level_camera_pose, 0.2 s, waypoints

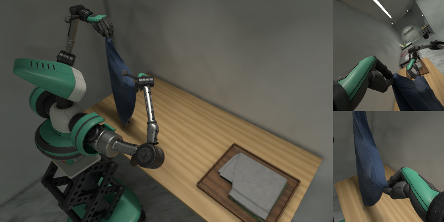R -198 745 1018, -44 86 27, 22 -19 96, 0, tips 15 40 125, 21 52 126, 3 49 125, -12 47 122, -28 49 109. L -329 517 1170, 50 82 -30, -71 58 41, 0, tips 16 -35 123, 21 -48 125, 5 -47 126, -12 -47 122, -28 -48 109. Base. Camera 1930, -3 67 74, 100 5 0
R450686504456586527522481596000t500500500i500500500m500500500r500500500l500500500 L418629542550582470429558541000t500500500i500500500m500500500r500500500l500500500 B500500500

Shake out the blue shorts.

R453681504466589531526477594000t505537480i497477489m502491495l500501500 L414631546554582479424558529000t504467484i497520490m500511494r500499500l500499500
